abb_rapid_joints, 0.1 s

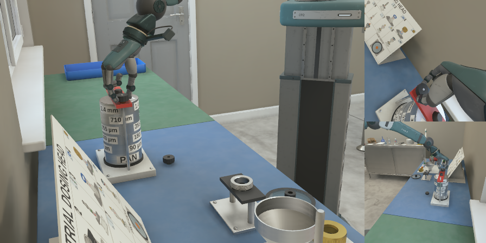R joints 28 73 47 23 0, 749 -352 226, 0 0 -100, 88 -47 0, 14, tips 11 25 125, 18 65 125, 7 44 70. Torso joints 830. Base. Camera 1553 211 494, -85 -42 -33, -43 90 -4
MoveAbsJ [28.1,72.6,47.4,23.2,-0.1], vmax, fine, tool0;
g_MoveTo 14.3;
Set_thumb [10.7,25.3,124.7];
Set_index [18.3,64.8,125.2];
Set_middle [6.5,44.4,69.9];
Set_torso [829.8];
Set_base [0.0,0.0,0.0];

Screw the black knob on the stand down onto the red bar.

MoveAbsJ [28.2,72.5,47.5,23.3,0.0], vmax, fine, tool0;
g_MoveTo 0.3;
Set_thumb [16.7,25.3,124.7];
Set_index [14.3,66.8,125.2];
Set_middle [6.5,44.4,69.2];
